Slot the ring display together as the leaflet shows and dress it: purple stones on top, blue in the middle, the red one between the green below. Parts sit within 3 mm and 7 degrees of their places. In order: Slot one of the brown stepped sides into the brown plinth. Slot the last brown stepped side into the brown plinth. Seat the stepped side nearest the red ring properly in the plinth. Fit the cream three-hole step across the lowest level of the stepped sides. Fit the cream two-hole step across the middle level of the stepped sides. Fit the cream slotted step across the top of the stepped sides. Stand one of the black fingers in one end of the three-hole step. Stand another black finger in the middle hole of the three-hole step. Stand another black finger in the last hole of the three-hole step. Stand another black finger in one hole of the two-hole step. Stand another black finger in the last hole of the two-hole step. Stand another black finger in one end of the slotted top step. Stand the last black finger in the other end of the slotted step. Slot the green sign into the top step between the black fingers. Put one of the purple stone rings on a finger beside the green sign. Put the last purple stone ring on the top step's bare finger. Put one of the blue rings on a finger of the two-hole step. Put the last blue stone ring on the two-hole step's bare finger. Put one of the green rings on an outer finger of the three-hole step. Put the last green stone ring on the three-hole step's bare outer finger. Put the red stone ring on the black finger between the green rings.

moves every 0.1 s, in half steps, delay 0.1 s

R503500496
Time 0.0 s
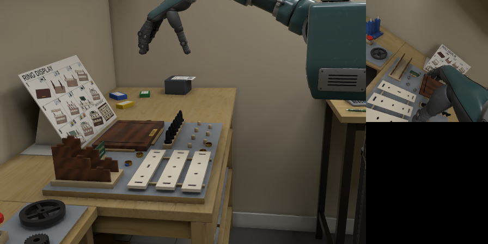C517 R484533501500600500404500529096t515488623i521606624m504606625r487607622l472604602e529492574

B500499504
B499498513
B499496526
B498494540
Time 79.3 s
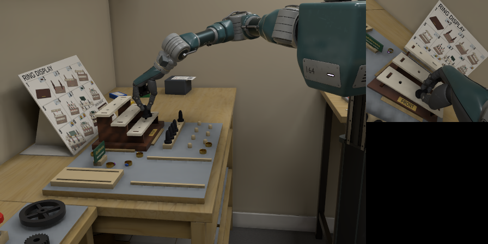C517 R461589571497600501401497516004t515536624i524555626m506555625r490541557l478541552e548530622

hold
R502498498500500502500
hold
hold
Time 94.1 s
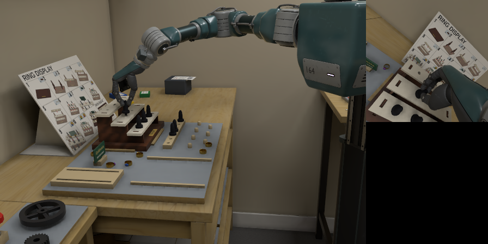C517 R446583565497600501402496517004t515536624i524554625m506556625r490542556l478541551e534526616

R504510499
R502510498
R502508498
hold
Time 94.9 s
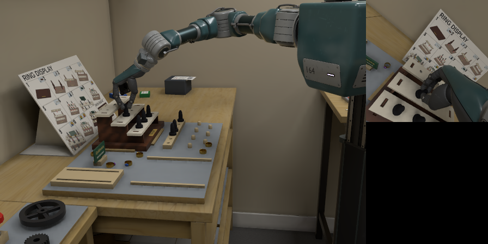C517 R446586565496600501402496517004t515536624i524554625m506556625r490542556l478541551e534527616

R504498501t500499500i500501500m500501500r500499500
Rt500499500i500501500m500501500r500499500
Rt500498500i500502500m500502500
R502498498t500497500i500502500m500502500
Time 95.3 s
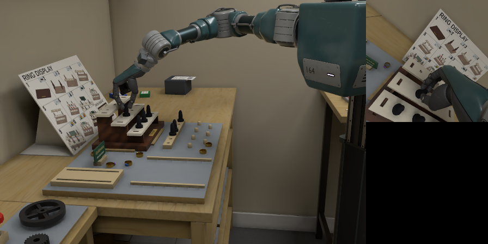C517 R446586565497600502402496517007t515534624i524556625m506557625r490542556l478541551e534527616

Rt500494500i500507500m500508500r500500502l500499501
Rt500494500i500509500m500508500r500499504l500499503
Rr500501505l501498506
Rt500498501i499504500r500499506
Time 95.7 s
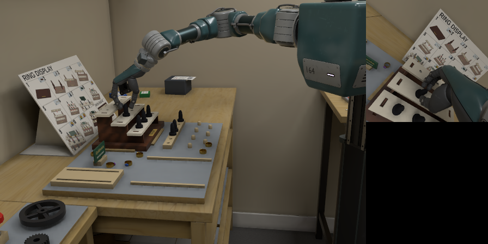C517 R446586565497600502402496517021t515528624i524564625m506565625r490541559l478540553e534527616

R502494498
R507470497r500498503l500500502
R514446498r500500502l500500502
R543438499498500500500r500500502
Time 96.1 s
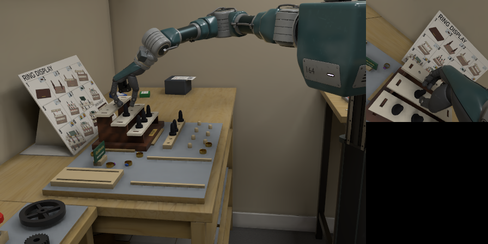C517 R447582565496600501402496517024t515527625i523566625m506566625r490540564l479539558e534526616

R571446500l500500502
R595470500498500498500
R605496502
R606522500501500496500
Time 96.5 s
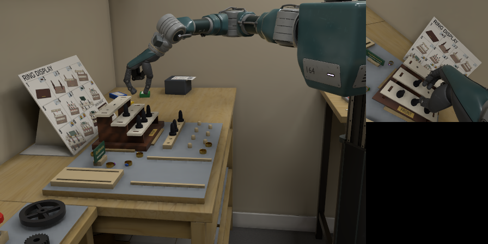C517 R461574565497600500402497517024t515527625i523566625m506566625r490540566l478539560e543527620

R597542500e571516522
R584564498e560516516
R569578500498500498500
R547590498499500496500
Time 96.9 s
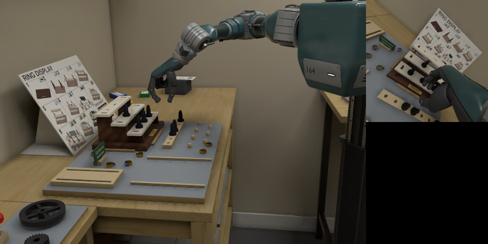C517 R479584565498600501401498517024t515527625i523566625m506566625r490540566l478539560e556530625

R529594499
R513580498
R504560499
R502532498
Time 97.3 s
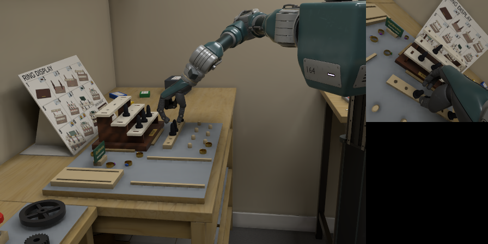C517 R484601565500600500401500517024t515527625i523566625m506566625r490540566l478539560e558529625

hold
hold
hold
hold
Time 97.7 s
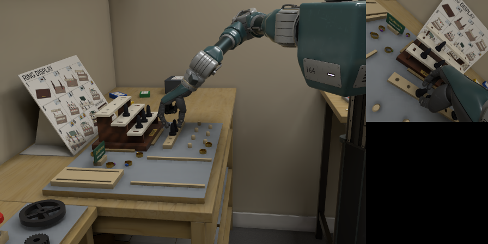C517 R484603565500600500401500517024t515527625i523566625m506566625r490540566l478539560e556529625

hold
R500498498
hold
R500498498
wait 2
Rt500506500i500495500m500495500
hold
Rt500506500i500495500m500495500
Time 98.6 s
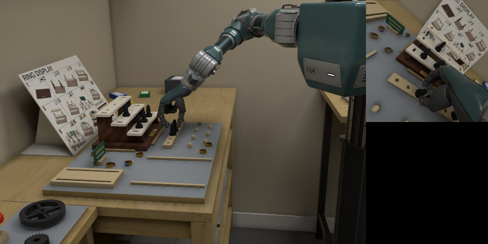C517 R484603565500600500401500517019t515530625i523564625m506564625r490540566l478539560e556529625

Rt500506500i500495500m500495500
Rt500505500i500495500m500495500
Rt500506500i500495500m500495500
Rt500501500i500496500m500495500
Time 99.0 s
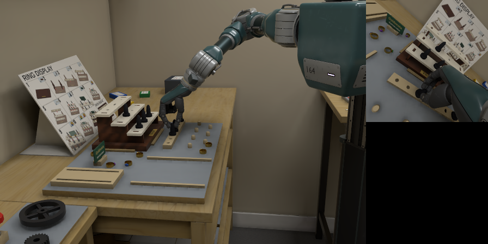C517 R484603565500600500401500517007t515536625i524558626m506558626r490540566l478539560e556529625

Rt500505498i500498499m500498499
Rt501510496i499497498m500497497r500501498l501501498
Rt501515495i499496498m500496497r500500497
R500484498t501512496i499495498r500500497l501501497
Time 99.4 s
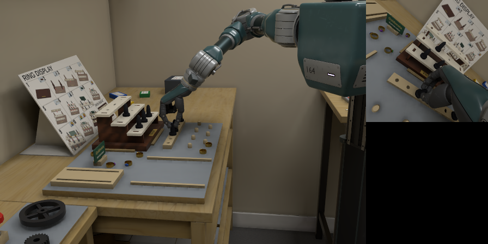C517 R484603565500600500401500517005t515537624i524558625m506557625r490541565l479539559e556529625

R500458498i499494498m499494498r500500497
R491432503r500500497l500500498e525506506
R476416510r500500497l500500498e518510503
R454418519502498502500
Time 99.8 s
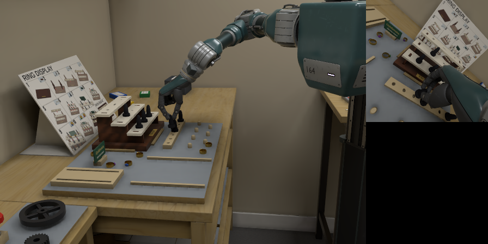C517 R483594565499600500401499517003t515539624i524557625m506556625r490540561l479540556e558529625

R437428526r500501497l500501498
R424444532502500502500
R417456535i498494498r500501497l500501498
R413472536501500504500
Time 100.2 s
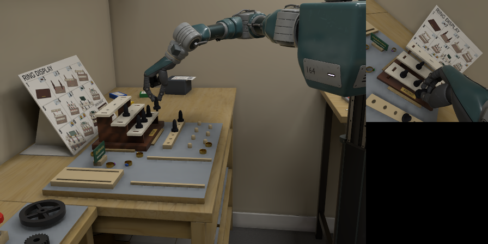C517 R470581572499600501401498517003t515539624i524557625m506556625r490541558l478541553e556530625

R410486538r500501498l500501498
R423502534
R443518525
R469522515
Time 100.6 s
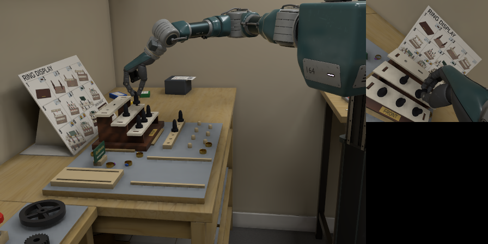C517 R452579579498600501401497516003t515539624i523558625m505556625r490542556l478542551e548528622

R489514506502500502500
hold
hold
R504498499500500502500
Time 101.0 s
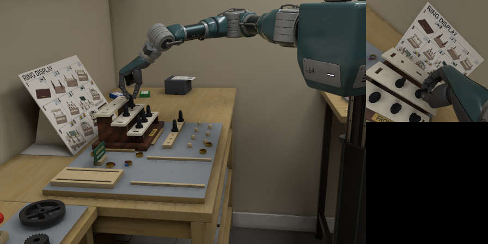C517 R449581581497600502401497516003t515539624i523558625m505556625r490542556l478542551e545528621

hold
R502500500500500502500
R502502502501500504500
R502504502
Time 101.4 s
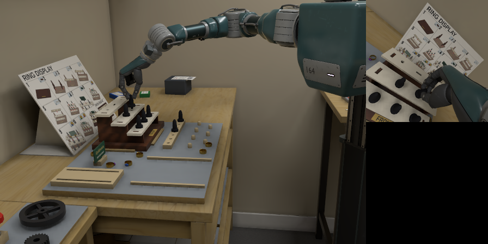C517 R449582581496600501401495516003t515539624i523558625m505556625r490542556l478542551e546528622

R502508500
R502510498500500502500t500509497i499493498r499501500
R502510498
R504510499
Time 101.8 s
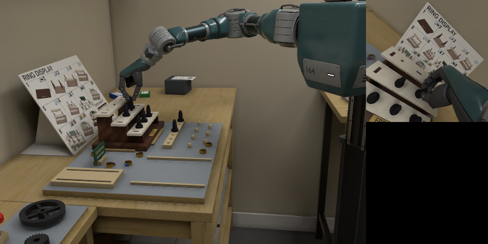C517 R449584581494600502402494516003t515538624i524557626m505556625r490542556l478542551e546528622

R504510499
hold
R502502498
hold
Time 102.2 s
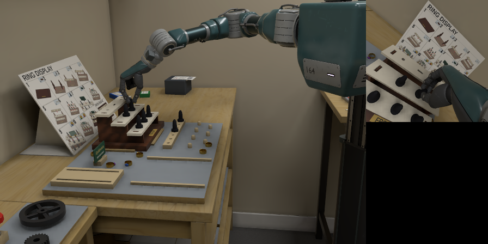C517 R449585581494600502402493516003t515538624i524557625m505556625r490543556l478542551e546528622

hold
Rt500507498i499495498m500497498
Rt500502499i500498499m500499499
R502500500t500499500i500501500m500501500
Rt500499500i500502500m500501500
Rt500498500i500502500m500502500
Rt500498500i500503500m500503500
Rt500494500i500506500m500506500r500499501l500499501
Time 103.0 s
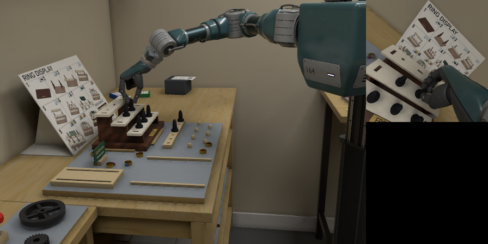C517 R449585581494600502402494516007t515536624i524559625m505557625r490543556l478542551e546528622

Rt500492500i500507500m500508500r500499504l500500503
Rl500499504
Rm501503500r500499507l501498506
R504492499l501498503
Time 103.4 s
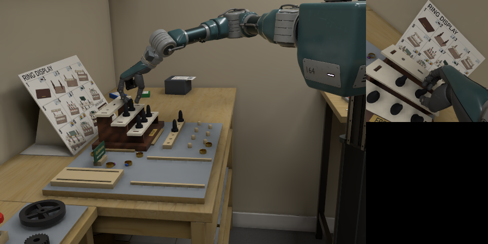C517 R449585581494600502402494516022t515529624i524566625m505565625r490542559l478541554e546528622

R504468499r500499505l500500502
R510446502r500500502l500500502
R540446517500500498500e542508513
R573466537e579520524
